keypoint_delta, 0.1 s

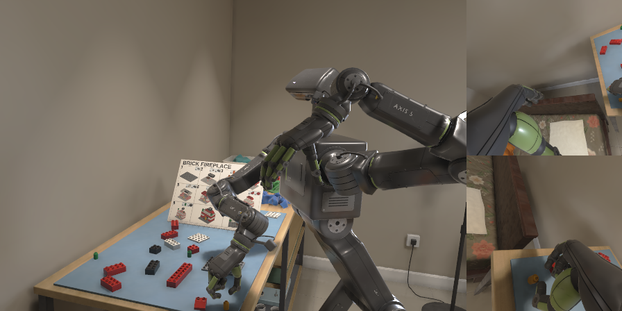R -9 568 938, -1 100 1, -84 0 -55, 13, tips 18 27 107, 17 66 108, 6 44 74, -10 40 66, -21 39 59. L 128 182 740, 0 100 0, 97 0 23, 96, tips 15 12 123, 21 -106 124, 4 -106 125, -13 -107 122, -28 -104 102. Base. Camera 1410, 1 18 98, 100 -3 0

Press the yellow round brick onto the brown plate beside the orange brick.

R500500499503501504495501499t500500500i501499500m500500500r500500500l500500499 L500500500500500500500500500 B500500500
